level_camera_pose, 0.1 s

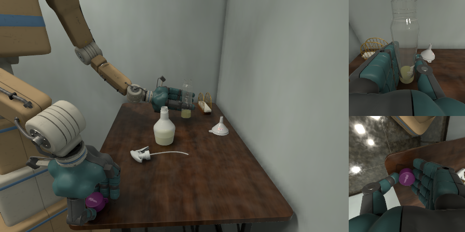R -200 425 413, 3 96 28, 11 -28 95, 35, tips 0 -33 178, 43 27 184, 14 27 184, -14 27 184, -43 27 184. L 70 361 992, 98 20 8, 8 -1 -100, 41, tips 0 33 195, 43 -33 198, 14 -33 198, -14 -33 198, -43 -33 198. Camera 459, 1 40 92, 100 -2 0
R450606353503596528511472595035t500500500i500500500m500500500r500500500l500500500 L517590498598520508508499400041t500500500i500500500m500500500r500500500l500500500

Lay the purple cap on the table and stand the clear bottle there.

R449608354504595530510470595020t500511497i500493498m500493498r500493498l500493498 L518591498598520508508499400026t501396439i499562480m499562480r501562480l501562480
